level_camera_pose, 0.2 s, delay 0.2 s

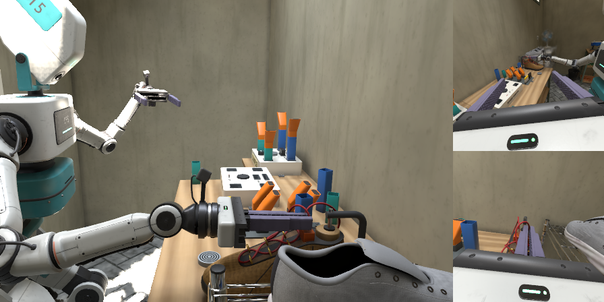R 151 270 588, 100 3 5, 5 0 -100, 5. L -257 108 1340, 49 15 -86, -86 -7 -50, 128. Base. Camera 431, 0 22 98, 100 -1 0
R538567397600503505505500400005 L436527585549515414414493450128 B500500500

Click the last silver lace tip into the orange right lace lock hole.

R538567397600502505505500400020
